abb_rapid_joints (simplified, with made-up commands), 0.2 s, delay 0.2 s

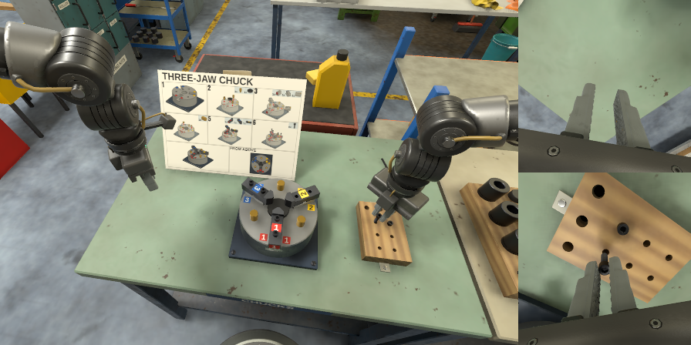R joints 97 44 -120 117 -65 -7 34, 441 -311 77, 0 0 -100, -80 -60 1, 12. L joints 112 33 -123 115 -64 9 -75, 479 250 172, 0 0 -100, -90 -44 0, 22. Torso joints 838. Base. Camera 126 -1 648, 62 0 -78, -1 -100 0
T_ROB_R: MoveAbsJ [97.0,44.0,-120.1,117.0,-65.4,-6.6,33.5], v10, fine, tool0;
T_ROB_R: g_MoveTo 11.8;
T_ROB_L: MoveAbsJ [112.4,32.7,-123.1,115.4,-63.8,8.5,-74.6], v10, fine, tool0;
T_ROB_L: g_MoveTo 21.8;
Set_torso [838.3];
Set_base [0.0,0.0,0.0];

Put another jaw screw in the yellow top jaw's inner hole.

T_ROB_R: MoveAbsJ [102.7,33.1,-115.7,119.5,-68.7,0.2,53.2], v300, fine, tool0;
T_ROB_R: g_MoveTo 0.0;
T_ROB_L: MoveAbsJ [112.5,32.7,-123.1,115.5,-63.9,8.6,-74.5], v20, fine, tool0;
Set_base [-0.1,0.0,0.0];
